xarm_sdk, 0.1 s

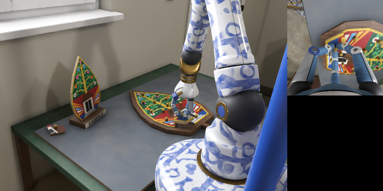R 349 -242 86, -1 0 -100, 90 -43 -1, 7, tips 0 -10 146, 11 6 146, -10 6 147. Base. Camera -137 612 653, 56 -69 -45, -76 -65 6
arm.set_servo_cartesian([348.9, -242.5, 86.0, -179.6, 0.1, 64.8])
arm.set_gripper_position(42)
arm.move_thumb(0.0, -10.3, 146.1)
arm.move_index(11.2, 6.3, 146.4)
arm.move_middle(-9.7, 5.6, 146.7)
base.move(0.0, 0.0, 0.0)

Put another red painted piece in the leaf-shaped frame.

arm.set_servo_cartesian([344.8, -248.9, 72.5, -179.6, 0.3, 66.3])
arm.set_gripper_position(0)
arm.move_thumb(0.0, -3.2, 142.4)
arm.move_index(-0.1, 0.0, 140.3)
arm.move_middle(2.1, -0.5, 139.8)
